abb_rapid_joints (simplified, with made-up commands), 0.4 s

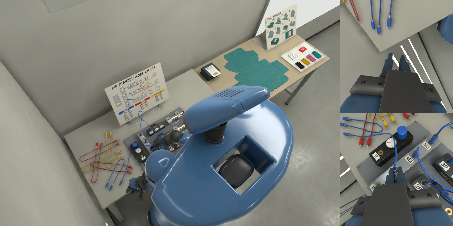R joints -32 -16 115 16 -62 -25, 380 38 61, 39 53 -76, 81 -58 1, 11. L joints 0 -41 139 -28 -83 -52, 239 321 91, 23 47 -85, -72 -50 -48, 22. Torso joints 709. Base. Camera -169 431 1586, 38 -37 -85, -65 -76 4
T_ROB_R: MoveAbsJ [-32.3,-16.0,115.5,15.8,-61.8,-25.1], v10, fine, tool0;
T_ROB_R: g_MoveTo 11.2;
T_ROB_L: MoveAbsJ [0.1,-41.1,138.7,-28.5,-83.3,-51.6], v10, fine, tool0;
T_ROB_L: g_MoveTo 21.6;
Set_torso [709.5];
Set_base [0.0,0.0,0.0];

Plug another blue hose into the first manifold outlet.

T_ROB_R: MoveAbsJ [-32.6,-15.6,115.4,15.2,-63.3,-24.5], v10, fine, tool0;
T_ROB_R: g_MoveTo 0.0;
T_ROB_L: MoveAbsJ [-0.1,-41.2,138.9,-28.5,-83.5,-51.5], v10, fine, tool0;
Set_base [0.0,0.1,0.0];
